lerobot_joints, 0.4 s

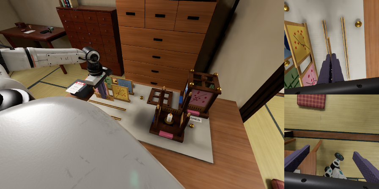R joints 154 58 -137 56 -72 115 -126, 400 -570 501, 0 0 -100, -91 -41 0, 128. L joints 93 101 -110 100 -94 74 -61, 301 570 124, 1 0 -100, -88 -48 -1, 3. Torso joints 391. Base. Head 46 45. Camera 126 59 623, 49 52 -70, 73 -69 0
{"right_j1.pos": 153.5, "right_j2.pos": 58.3, "right_j3.pos": -136.6, "right_j4.pos": 55.8, "right_j5.pos": -72.3, "right_j6.pos": 115.4, "right_j7.pos": -125.6, "right_grip.pos": 100, "left_j1.pos": 93.3, "left_j2.pos": 100.7, "left_j3.pos": -109.5, "left_j4.pos": 100.1, "left_j5.pos": -93.7, "left_j6.pos": 73.8, "left_j7.pos": -61.3, "left_grip.pos": 2, "t1.pos": 391.0, "forward.pos": 0.0, "left.pos": 0.0, "turn_left.pos": 0.0, "pan.pos": 46.5, "tilt.pos": 44.7}

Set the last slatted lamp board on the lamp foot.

{"right_j1.pos": 153.5, "right_j2.pos": 58.3, "right_j3.pos": -136.6, "right_j4.pos": 55.7, "right_j5.pos": -72.2, "right_j6.pos": 115.3, "right_j7.pos": -125.7, "right_grip.pos": 100, "left_j1.pos": 93.6, "left_j2.pos": 95.0, "left_j3.pos": -103.0, "left_j4.pos": 112.0, "left_j5.pos": -93.4, "left_j6.pos": 80.8, "left_j7.pos": -44.5, "left_grip.pos": 0, "t1.pos": 391.0, "forward.pos": 0.0, "left.pos": 0.0, "turn_left.pos": 0.0, "pan.pos": 46.3, "tilt.pos": 44.7}
